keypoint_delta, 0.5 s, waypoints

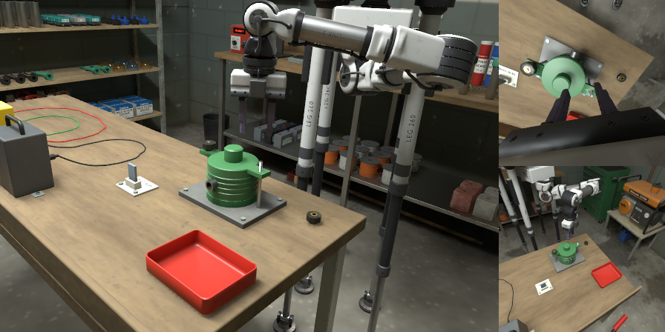R 27 273 834, 0 100 0, 100 0 -7, 46. Base. Camera 455, 2 40 92, 100 -5 0

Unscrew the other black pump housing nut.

R424502541534500555466501449 B500500500
